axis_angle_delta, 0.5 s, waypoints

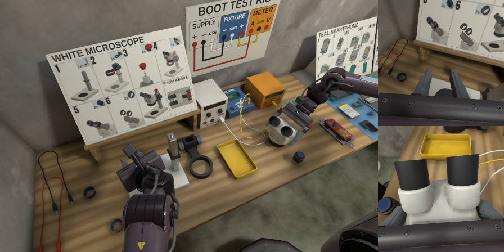R 508 -149 64, -13 71 -70, 98 18 0, 110. L 520 441 226, 84 22 -50, 26 -97 0, 34. Base. Camera 151 399 762, 60 -23 -77, -38 -92 -1

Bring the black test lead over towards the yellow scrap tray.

right position: 0.7 -4.7 5.1; rotation: -0.93 0.34 0.10 0.1
left position: 0.0 0.0 0.0
base: 0.0 0.0 0.0
